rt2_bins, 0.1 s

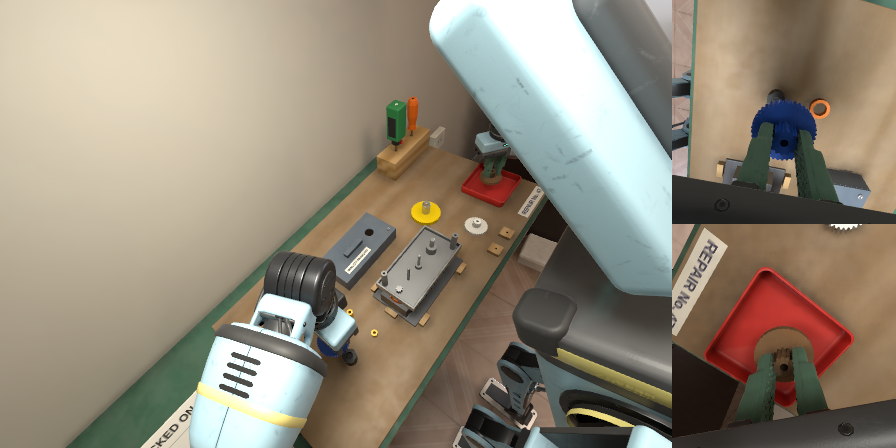R 382 -359 79, -1 0 -100, 64 77 0, 17. L 402 256 170, 1 0 -100, 100 -1 1, 21. Base. Camera 209 320 706, 51 -37 -78, -74 -65 -17

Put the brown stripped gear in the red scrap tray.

0 128 128 121 128 128 128 255 128 128 128 128 128 128 255 128 128 128
